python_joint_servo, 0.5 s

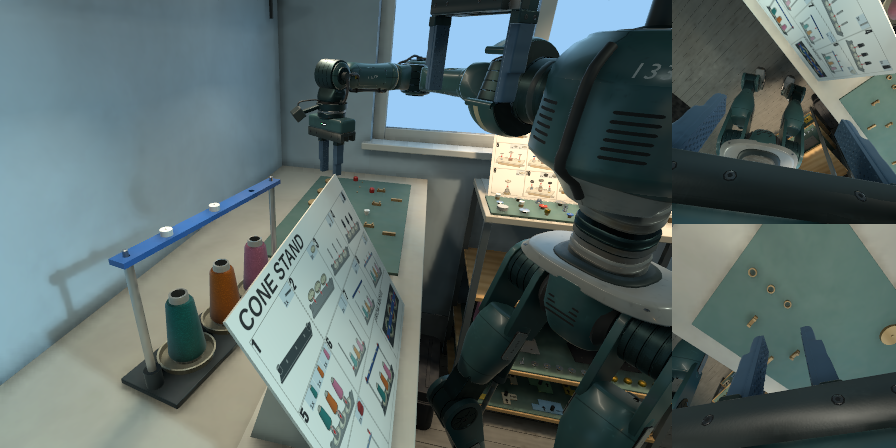R joints 107 95 -105 117 -91 93 3, 328 -449 1028, -1 -1 -100, 33 -94 1, 34. L joints 127 13 -89 92 -53 98 -98, 352 -9 1257, 0 0 -100, 0 -100 0, 110. Torso joints 453. Base. Camera 689 363 1295, -38 -82 -42, -91 41 3
right.servo_j([1.870, 1.658, -1.827, 2.034, -1.581, 1.630, 0.044])
right.gripper.move(0.034)
left.servo_j([2.217, 0.235, -1.548, 1.610, -0.930, 1.705, -1.714])
left.gripper.move(0.110)
torso.move(0.453)
base.move(0.000, 0.000, 0.000)

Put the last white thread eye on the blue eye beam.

right.servo_j([1.844, 2.008, -1.952, 2.068, -1.749, 1.525, -0.248])
left.servo_j([2.214, 0.236, -1.551, 1.616, -0.934, 1.701, -1.712])
torso.move(0.456)
